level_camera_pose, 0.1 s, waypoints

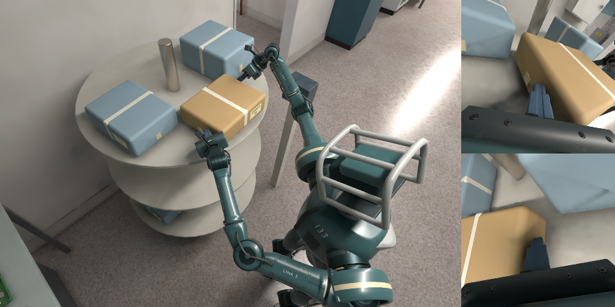R 32 784 998, -69 72 -4, 35 38 86, 0. L -90 785 689, -24 34 91, 92 -24 33, 0. Camera 1266, 0 80 60, 100 0 0
R508696500431572496535538586000 L478696422476534591592476533000

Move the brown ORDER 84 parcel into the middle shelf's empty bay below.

R507693497431572494533539586000 L481693425479532592592476530001
